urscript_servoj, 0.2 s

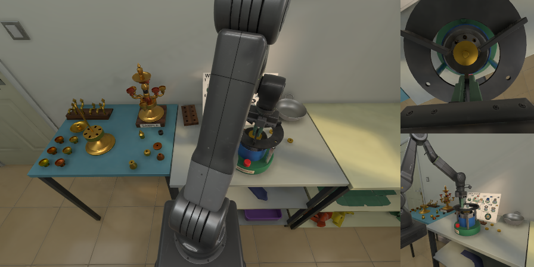R joints 25 33 98 0 49 -3, 424 -238 1005, 0 0 -100, -36 -93 0, 7. Torso joints 535. Base. Head 0 48. Camera -90 -1 1575, 67 0 -74, 0 -100 0
servoj([0.4295, 0.5742, 1.7139, 0.0014, 0.8565, -0.0597])
rq_move(238)
set_torso([0.535])
set_base([0.000, 0.000, 0.0000])
set_head([0.0012, 0.8393])

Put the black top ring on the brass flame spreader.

servoj([0.4309, 0.5961, 1.7205, 0.0018, 0.8266, -0.0615])
rq_move(255)
set_base([0.000, 0.000, 0.0001])
